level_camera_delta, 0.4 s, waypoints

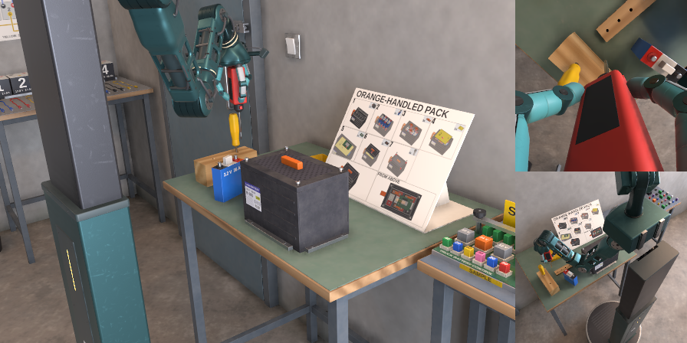R -86 364 1623, 1 100 -1, -61 0 -79, 42, tips 0 -27 151, 31 18 152, -22 13 151. Base. Camera 630, -2 35 94, 100 7 0

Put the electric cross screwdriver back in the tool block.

R412544515499476501485t500529485i458480475m539486475 B500500500
